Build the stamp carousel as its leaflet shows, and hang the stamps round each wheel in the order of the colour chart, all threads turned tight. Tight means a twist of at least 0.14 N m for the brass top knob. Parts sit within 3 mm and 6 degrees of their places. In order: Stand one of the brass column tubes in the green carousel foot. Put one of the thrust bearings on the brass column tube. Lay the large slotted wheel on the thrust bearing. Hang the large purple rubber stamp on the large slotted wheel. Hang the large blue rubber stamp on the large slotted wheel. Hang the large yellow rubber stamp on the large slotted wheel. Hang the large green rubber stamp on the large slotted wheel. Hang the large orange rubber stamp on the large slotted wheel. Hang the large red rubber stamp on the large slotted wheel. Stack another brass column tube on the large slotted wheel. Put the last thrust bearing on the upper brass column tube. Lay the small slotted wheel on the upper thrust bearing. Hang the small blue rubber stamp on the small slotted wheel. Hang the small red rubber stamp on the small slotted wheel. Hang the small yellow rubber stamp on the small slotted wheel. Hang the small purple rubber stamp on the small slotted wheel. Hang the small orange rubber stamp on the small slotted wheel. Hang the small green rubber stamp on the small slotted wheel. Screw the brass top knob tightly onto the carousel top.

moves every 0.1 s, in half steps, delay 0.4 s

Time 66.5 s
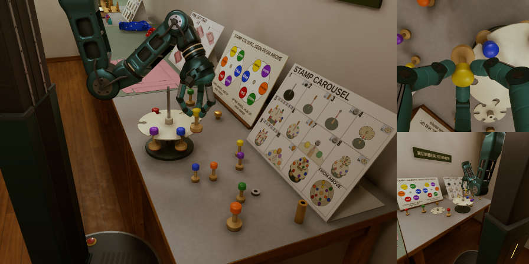C529 R502602469500600499426500567022t500481652i516509652m483510652e435584474

R495522601503492501500
R479534587503492501500
R463544564502492499500
R452550536502492499500
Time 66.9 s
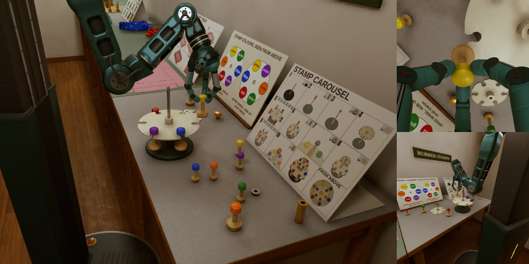C529 R506602493500600500423500564022t500481652i516509652m483510652e442582481

R451546515501494502500
R460534503501496502500
R476520498
hold
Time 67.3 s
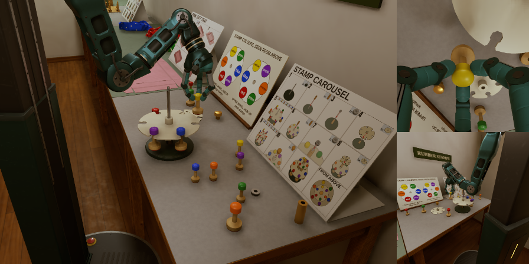C529 R501609509501600500419500559022t500481652i516509652m483510652e440582485

R500502500
hold
hold
R493500488498500501500t500508496i489493494m511493494
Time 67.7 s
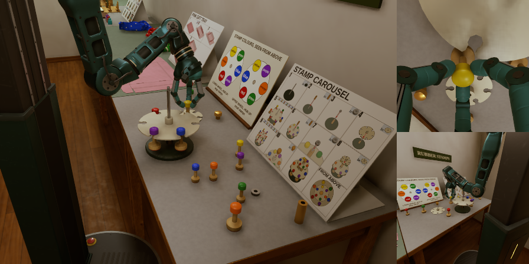C529 R493616510500600500418500557022t500481652i516509652m483510652e433584481

R488500477497500499500t500509496i489493494
R484500470497500499500i489493494
R484500470t500510496i487492493m513492493
R485502474i487492493
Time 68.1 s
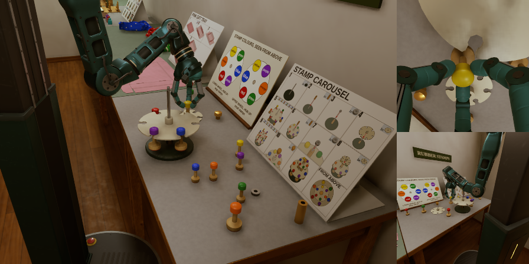C529 R493616510500600500418500557022t500481652i516509652m483510652e433584481

R488506479i487492493
R493512488
R498516497
Rt500509496i488493494m512493494
